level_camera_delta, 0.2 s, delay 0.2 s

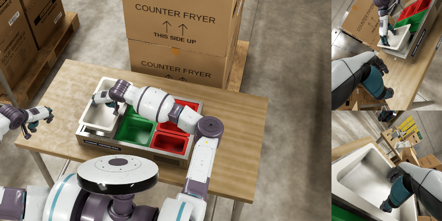R -319 1533 1242, 9 95 31, -95 -1 31, 91, tips 15 9 155, 32 124 153, 6 116 158. L -609 1453 1072, -23 95 21, -65 1 -76, 54, tips 21 -21 153, 30 -95 154, 6 -95 154. Base. Camera 1678, -1 78 62, 100 2 0

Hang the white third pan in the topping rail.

R505547499500500500528t500465492i500514495m500516498 L500500500500500500501t500500500i500500500m500500500 B500500500
